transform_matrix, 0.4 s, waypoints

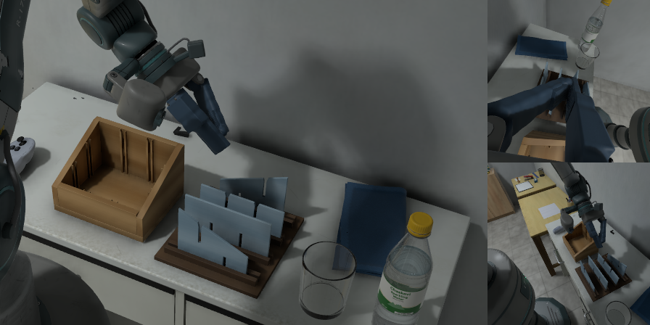R 514 -80 181, -4 -76 -65, -100 4 1, 0. Camera -361 -442 880, 74 27 -61, 39 -92 6
matrix: -0.017 -0.999 -0.037 0.514 -0.647 0.039 -0.762 -0.080 0.763 0.011 -0.647 0.181; gripper: 0.000

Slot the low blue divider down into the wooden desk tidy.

matrix: -0.022 -0.999 -0.039 0.519 -0.646 0.044 -0.762 -0.109 0.763 0.009 -0.646 0.148; gripper: 0.015
